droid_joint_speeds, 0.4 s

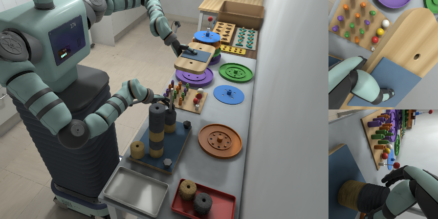R joints 51 23 -68 101 29 -69 22, 472 51 108, 62 -17 -76, 26 97 0, 68, tips 12 -1 105, 17 79 106, 3 79 105. L joints 58 81 -61 128 51 -63 -90, 525 259 295, 99 -16 0, 0 0 100, 15, tips 12 -26 104, 19 -53 105, 3 -53 105. Torso joints 316. Base. Camera 672 -655 787, -21 71 -67, 95 32 4

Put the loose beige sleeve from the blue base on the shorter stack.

[-0.15, 0.18, 0.01, 0.62, 0.08, -0.49, 0.22, 0.10, 0.000, 0.002, 0.000, 0.000, 0.000, 0.000, 0.000, 0.000, 0.000, 0.01, -0.01, 0.00, 0.00, 0.00, -0.01, 0.00, 1.00, 0.000, 0.000, 0.000, 0.000, 0.000, 0.000, 0.000, 0.000, 0.000, 0.000, 0.000, 0.000, 0.000]
